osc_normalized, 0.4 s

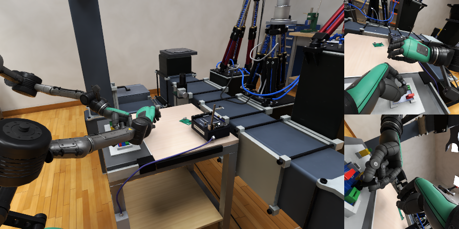R 632 98 814, 53 51 -68, -3 81 58, 3, tips 15 38 124, 21 56 125, 4 56 125, -12 56 122, -28 59 110. L 521 72 796, 2 -77 -64, -99 -9 7, 0, tips 19 -38 123, 17 -59 126, 7 -45 62, -10 -43 56, -22 -42 51. Base. Camera 467 -696 1221, 27 87 -42, 95 -31 -3

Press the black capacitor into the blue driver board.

[0.000, 0.000, 0.000, 0.000, 0.000, 0.000, 0.94, 0.000, 0.000, 0.000, 0.000, 0.000, 0.000, 0.000, 0.000, 0.000, 0.000, 0.000, 0.000, 0.000, 0.000, 0.000, -0.006, -0.001, 0.013, 0.000, 0.000, 0.000, 1.00, 0.000, 0.000, 0.000, 0.000, 0.000, 0.000, 0.000, 0.000, 0.000, 0.000, 0.000, 0.000, 0.000, 0.000, 0.000, 0.000, 0.000, 0.000]
